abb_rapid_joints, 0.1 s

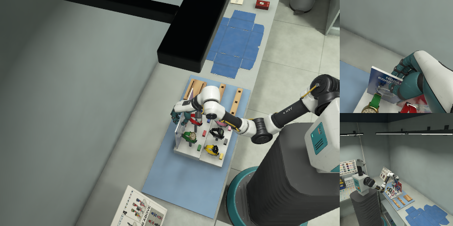R joints 33 -8 103 -8 -92 23, 579 -181 246, 16 25 -95, 94 -34 7, 14, tips 15 32 124, 21 61 125, 4 61 125, -12 62 122, -28 63 109. Torso joints 450. Base. Camera 538 422 1397, 7 -49 -87, -100 -1 -7
MoveAbsJ [33.1,-7.5,103.3,-7.9,-92.3,23.3], vmax, fine, tool0;
g_MoveTo 13.9;
Set_thumb [14.9,32.1,124.0];
Set_index [20.7,60.6,125.1];
Set_middle [3.7,61.3,125.4];
Set_ring [-12.3,62.2,122.1];
Set_little [-27.7,63.4,109.1];
Set_torso [450.3];
Set_base [0.0,0.0,0.0];

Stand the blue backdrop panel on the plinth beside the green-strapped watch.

g_MoveTo 14.0;
Set_thumb [15.1,31.9,124.0];
Set_index [20.8,60.4,125.1];
Set_ring [-12.3,62.3,122.1];
Set_little [-27.7,63.0,109.4];
Set_base [-0.1,0.0,0.0];
